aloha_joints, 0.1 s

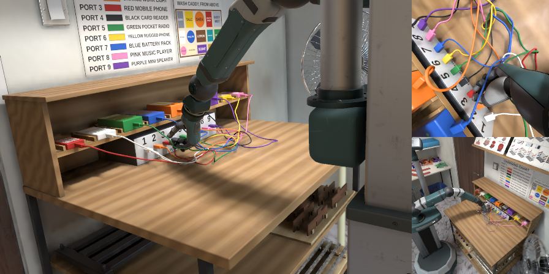R joints -79 69 63 11 158, 216 773 841, -4 95 -31, 25 -29 -92, 5, tips 15 37 124, 24 58 126, 7 58 126. Torso joints 645. Base. Camera -566 7 1117, 75 61 -25, 61 -79 -8
[-1.373, 1.200, 1.103, 0.197, 2.755, 0.06, 0.015, 0.037, 0.124, 0.024, 0.058, 0.126, 0.007, 0.058, 0.126, 0.645, 0.000, 0.000, 0.000]

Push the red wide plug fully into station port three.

[-1.380, 1.145, 1.190, 0.160, 2.758, 0.05, 0.015, 0.037, 0.124, 0.024, 0.057, 0.125, 0.007, 0.057, 0.125, 0.645, 0.000, 0.000, 0.000]
